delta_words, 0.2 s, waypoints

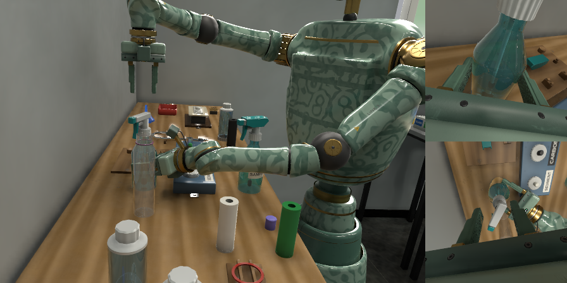R -179 149 889, 0 100 1, 97 0 24, 46. L -165 351 855, -84 29 45, 47 -1 88, 71. Base. Camera 427, 2 31 95, 100 -7 0

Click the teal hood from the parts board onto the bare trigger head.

R left 5 down 4 away 17 ccw 26 L right 0 tipaway 0 close 6 B500500500
